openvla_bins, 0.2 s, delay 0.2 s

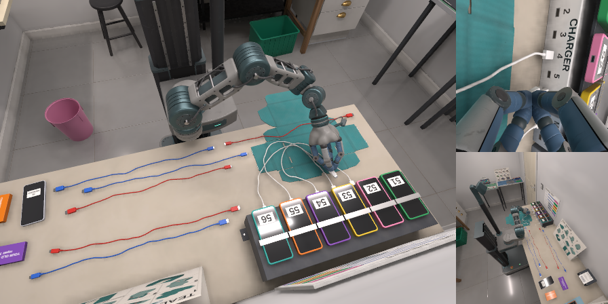R 381 50 895, 32 92 22, -43 35 -83, 0, tips 0 -9 158, 9 0 158, 0 9 159, -9 0 159. Base. Camera 1668, 2 -50 -86

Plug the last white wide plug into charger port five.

133 133 128 128 133 136 0 128 128 128 128 128 128 128 128 128 128 128 128 128 128 128
